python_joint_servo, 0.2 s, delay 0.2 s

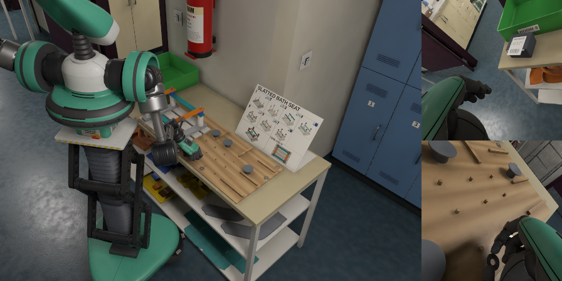R joints -26 16 -10 106 -23 -93 117, 210 -334 19, -1 0 -100, -18 -98 0, 9, tips 18 29 107, 18 63 108, 6 44 68, -10 40 61, -21 40 55. L joints 23 123 -50 138 57 -24 58, 329 378 331, 0 0 -100, -100 -1 0, 96, tips 15 12 123, 21 -106 124, 4 -106 125, -13 -107 122, -28 -104 102. Torso joints 419. Base. Camera -1022 -634 1220, 75 13 -65, 18 -98 2
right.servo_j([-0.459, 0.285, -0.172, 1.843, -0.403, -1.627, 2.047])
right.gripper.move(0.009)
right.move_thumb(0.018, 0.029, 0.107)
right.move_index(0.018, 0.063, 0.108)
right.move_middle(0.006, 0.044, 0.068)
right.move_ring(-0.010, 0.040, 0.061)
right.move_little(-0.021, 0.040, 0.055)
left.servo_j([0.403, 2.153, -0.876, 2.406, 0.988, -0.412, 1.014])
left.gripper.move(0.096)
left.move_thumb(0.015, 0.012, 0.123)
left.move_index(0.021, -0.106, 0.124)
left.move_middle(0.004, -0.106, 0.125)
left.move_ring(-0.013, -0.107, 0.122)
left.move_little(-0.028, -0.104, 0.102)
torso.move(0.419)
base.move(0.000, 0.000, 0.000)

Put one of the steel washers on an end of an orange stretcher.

right.servo_j([-0.476, 0.305, -0.167, 1.922, -0.389, -1.684, 2.028])
right.gripper.move(0.000)
right.move_thumb(0.018, 0.032, 0.106)
right.move_index(0.018, 0.059, 0.107)
right.move_middle(0.006, 0.044, 0.067)
right.move_ring(-0.010, 0.042, 0.058)
right.move_little(-0.020, 0.040, 0.054)
left.servo_j([0.403, 2.149, -0.878, 2.406, 0.983, -0.414, 1.016])
torso.move(0.420)
